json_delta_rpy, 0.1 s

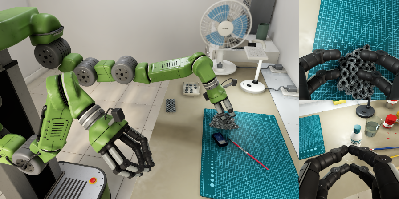R 599 -252 191, 76 -22 -62, -28 -96 -1, 0, tips 18 -7 146, 18 6 146, -18 7 146, -18 -6 145. L 838 201 32, 53 -8 -84, 7 -99 14, 28, tips 18 23 130, 18 -21 130, -18 -22 131, -18 22 130. Camera 707 -561 589, -22 81 -55, 97 23 -5

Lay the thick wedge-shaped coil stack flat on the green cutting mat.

{"left": {"position": {"x": -0.3, "y": -0.2, "z": 1.5}, "grip": 0.26}}
